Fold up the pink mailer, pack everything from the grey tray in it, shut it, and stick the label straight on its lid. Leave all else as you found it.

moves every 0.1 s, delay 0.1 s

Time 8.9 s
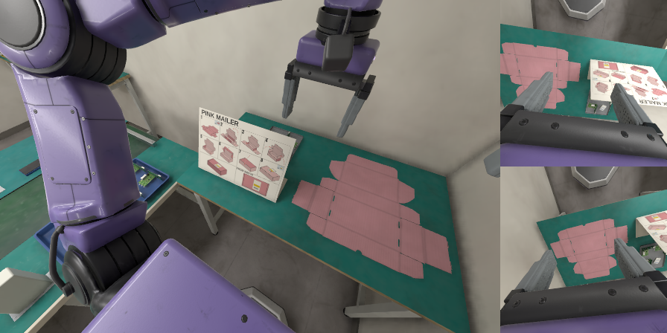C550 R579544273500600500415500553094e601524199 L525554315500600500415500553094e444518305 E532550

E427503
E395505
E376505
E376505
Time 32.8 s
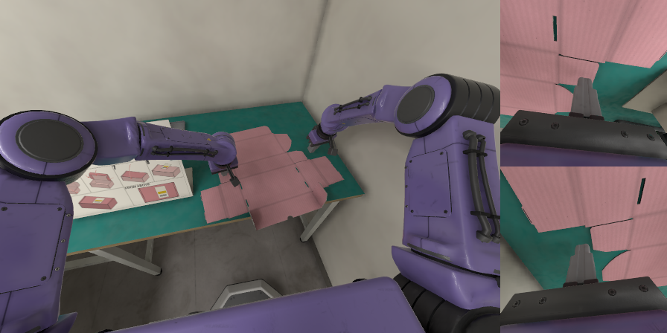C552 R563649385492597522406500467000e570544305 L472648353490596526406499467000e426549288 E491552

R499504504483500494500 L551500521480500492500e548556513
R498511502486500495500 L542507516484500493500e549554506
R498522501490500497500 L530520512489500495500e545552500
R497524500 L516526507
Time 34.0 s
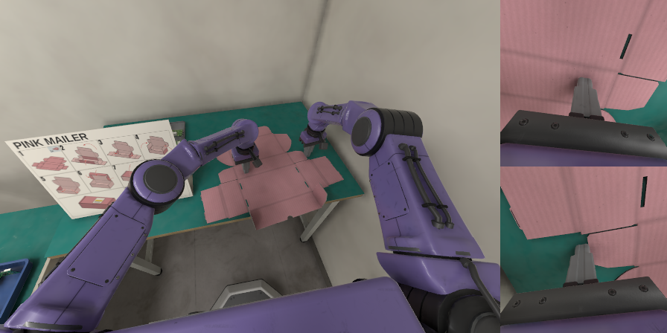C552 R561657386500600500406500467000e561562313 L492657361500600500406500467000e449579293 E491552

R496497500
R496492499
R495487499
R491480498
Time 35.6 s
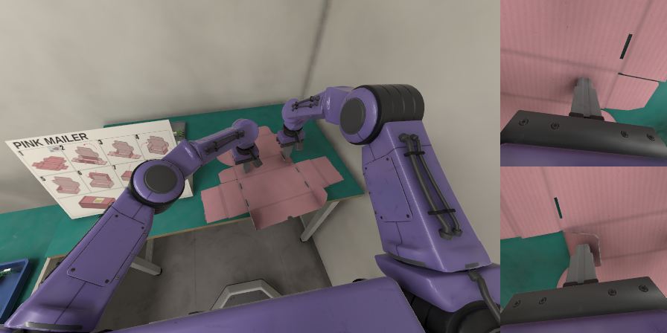C552 R535650376500600500406500467000e548547308 L492657361500600500406500467000e450579293 E491552

R494517498 L491483498
R490509496 L479477494
R480499492 L465479488
R471494489 L454488483e445468500
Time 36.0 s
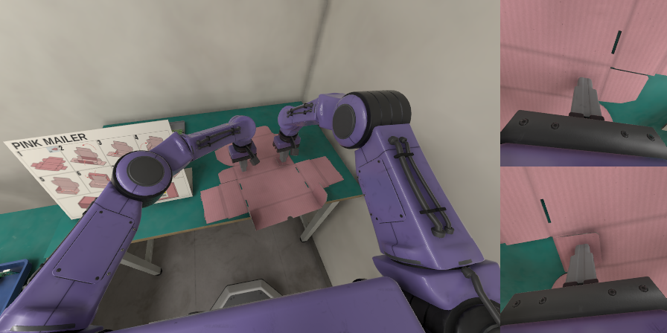C552 R532655375500600500406500467000e546551308 L488652360500600500406500467000e444574293 E491552

R468496489 L447495481e443474496
R476503492 L445498481e445478492
R487510496 L445500481e450481490
R497512499 L455507484e459490490
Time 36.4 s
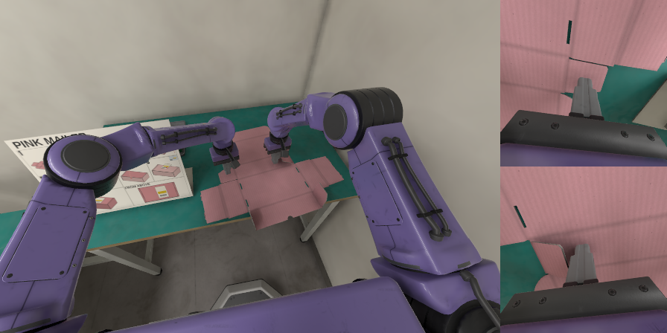C552 R523654372500600500406500467000e541549307 L471650354500600501406501467000e427563292 E491552

R501511500 L470517489
R501507500 L485520494
L493514498
hold
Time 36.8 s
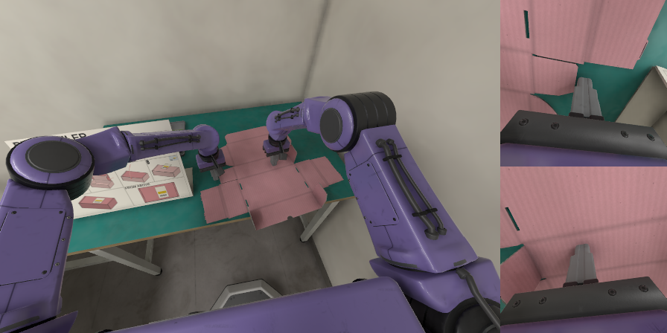C552 R522657372500600500406500467000e540551308 L461655351500600500406501466000e416562290 E491552

hold
hold
hold
hold
L501501501
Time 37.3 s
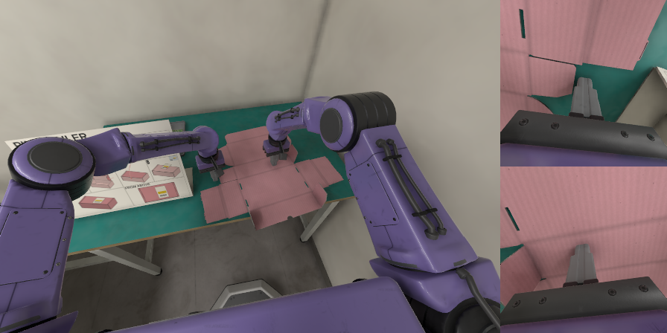C552 R522657372500600500406500467000e540551308 L461656350500600500406500466000e416563290 E491552

L501501502
hold
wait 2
L500505501
L501508502500501500500
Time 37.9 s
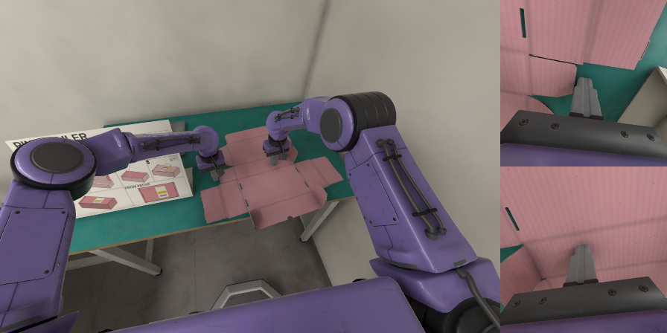C552 R522657372500600500406500467000e540551308 L461656351500600500406500466000e416563291 E491552

L503509502
L506505503
L506502503
L506501503
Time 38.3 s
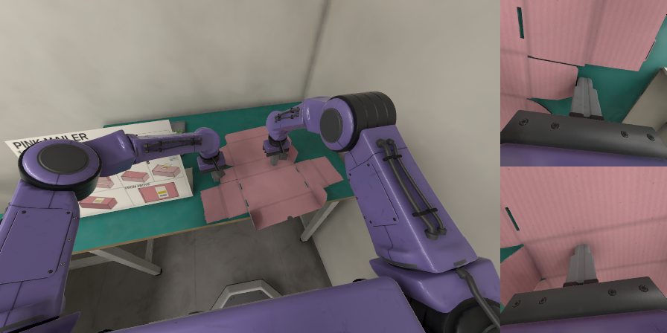C552 R522657372500600500406500467000e540551308 L462658351500600500406500467000e417564291 E491552

L504498502
L504495502
L504490502
L505484502
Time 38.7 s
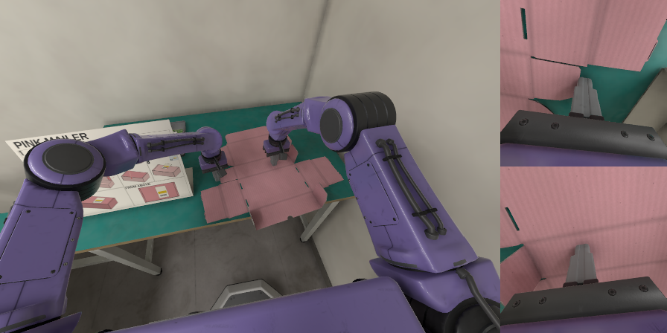C552 R522657372500600500406500467000e541551308 L463657352500600500405500467000e419564292 E491552

L510476504
L517470506
L526470509e516494503
L534476512
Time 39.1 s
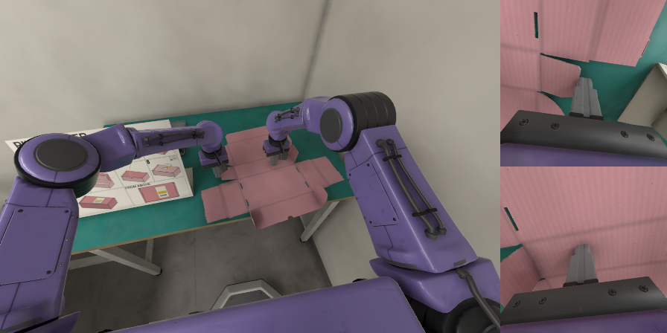C552 R522657372500600500406500467000e541551308 L464650352499600500405499467000e420561291 E491552

L540487514
L543497515
L545509515
L542519515
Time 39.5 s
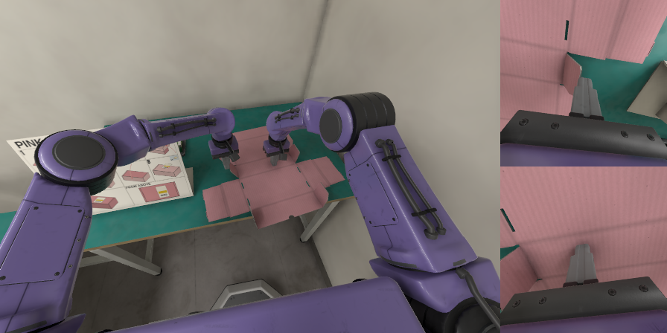C552 R522657373500600501406501467000e541551309 L475642357500600500406500467000e429561293 E491552

L533517512
R503502502 L524518509
R508491504 L517520507
R515479506 L513521506
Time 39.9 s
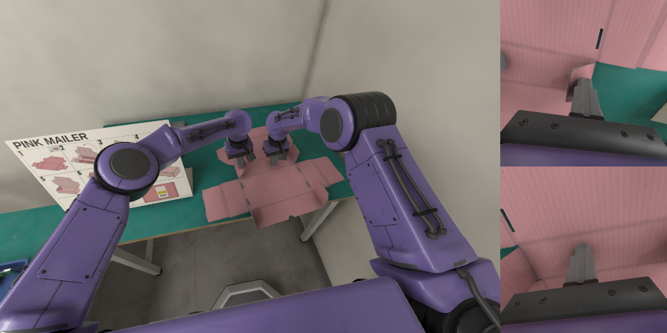C552 R522657372500600500406500467000e540551308 L487648360500600500405500467000e442569294 E491552

R520467508 L509519504
R522463507 L505512501
R522462507 L501496499
R520464506 L499478499
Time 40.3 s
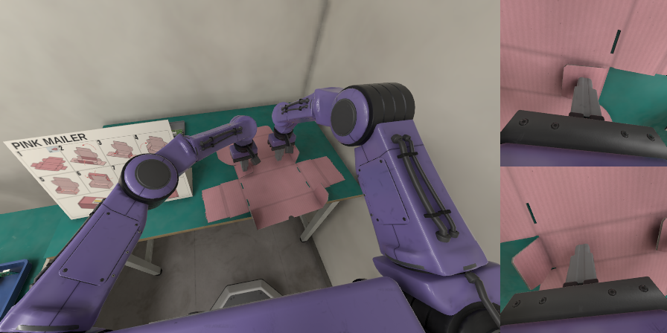C552 R527648373500600500406500467000e544546306 L490654361500600500406500467000e447576293 E491552

R514475505 L498460500e489477502
L499452500
L499462500
R500500500
